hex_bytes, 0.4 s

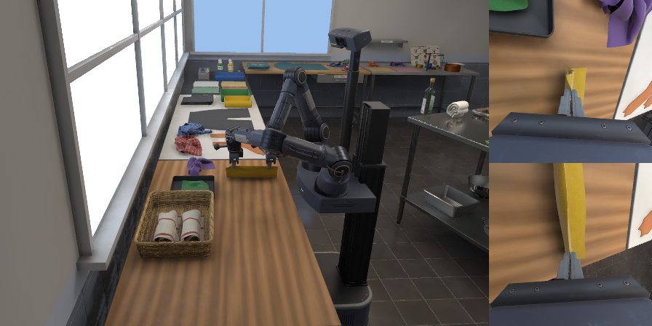R 145 827 1918, -2 92 40, -3 -40 92, 2. L -38 826 1911, -1 92 39, -3 -39 92, 2. Base. Camera 905, 1 39 92, 100 -2 0

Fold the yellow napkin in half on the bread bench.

7F96CE84C6CF7FD802F4C7FE6C58516C77EB7F6FFF800800800
